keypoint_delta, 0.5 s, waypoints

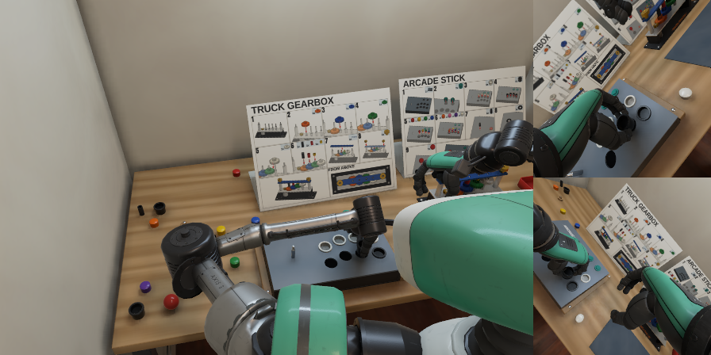R 349 584 645, 0 100 0, -51 0 86, 40, tips 15 19 124, 24 74 125, 6 74 125, -10 40 66, -22 39 59. L 210 711 618, 0 100 0, -17 0 -98, 23, tips 15 -27 124, 24 -65 125, 7 -64 125, -10 -43 56, -22 -42 51. Base. Camera 789, -1 63 78, 100 2 0

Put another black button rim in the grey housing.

R500500500502500496497500504t500499500i500500500m500500500r500500499l500500500 L499510502502500514497500486t501489497i499506498m500505498r500501500l501501500 B500500500
